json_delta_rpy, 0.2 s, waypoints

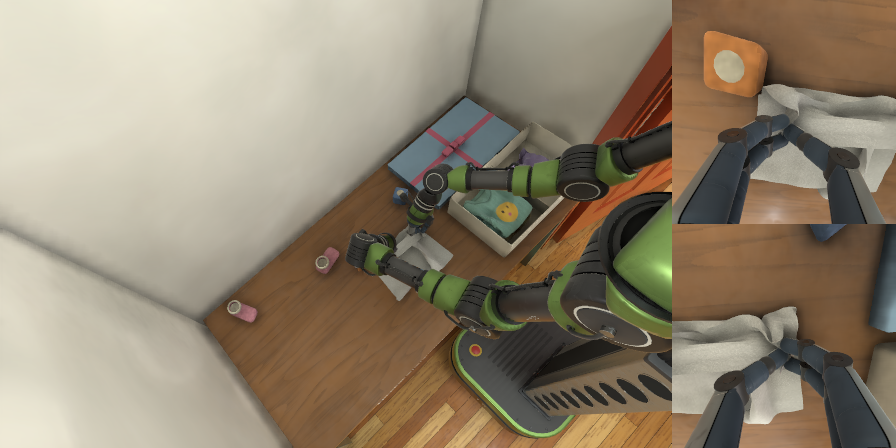R 518 100 39, 0 0 -100, 2 -100 0, 0, tips 0 -4 145, 12 5 146, -12 6 145. L 515 256 39, 0 0 -100, 2 -100 0, 0, tips 0 8 145, 12 -3 146, -12 -1 146. Base. Camera 155 529 1257, 42 -18 -89, -65 -75 -15

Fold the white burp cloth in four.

{"right": {"position": {"x": 0.4, "y": -0.2, "z": -1.8}, "rotation": {"roll": -0.1, "pitch": 0.0, "yaw": 0.0}, "grip": 0.06, "thumb": {"thumb_x": 0.0, "thumb_y": -12.0, "thumb_z": -0.5}, "index": {"index_x": 0.0, "index_y": 10.0, "index_z": 0.0}, "middle": {"middle_x": 0.0, "middle_y": 10.0, "middle_z": 0.5}}, "left": {"position": {"x": 0.2, "y": 0.4, "z": -2.2}, "rotation": {"roll": 0.1, "pitch": 0.0, "yaw": 0.0}, "grip": 0.06, "thumb": {"thumb_x": 0.0, "thumb_y": 8.4, "thumb_z": -0.6}, "index": {"index_x": 0.0, "index_y": -12.6, "index_z": 0.0}, "middle": {"middle_x": 0.0, "middle_y": -12.1, "middle_z": -0.5}}, "base": {"forward": 0.0, "left": -0.2, "turn_left": 0.0}}
